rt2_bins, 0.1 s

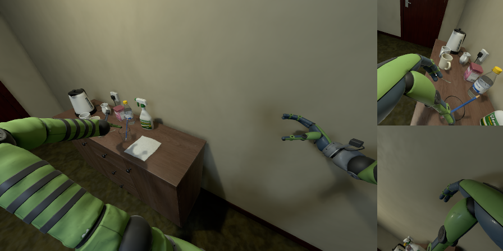R 663 -89 373, -3 100 -7, 99 4 16, 118, tips 15 -28 141, 23 110 144, 6 110 144. L 422 810 195, 69 24 -68, 32 -95 0, 88, tips 15 9 145, 23 -95 144, 6 -93 144. Camera 47 43 750, 69 39 -62, 49 -87 0

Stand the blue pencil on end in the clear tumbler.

0 128 128 128 128 128 128 0 128 128 128 128 128 128 128 128 128 124 127 132 128 131 128 5 128 132 127 128 124 128 128 124 128
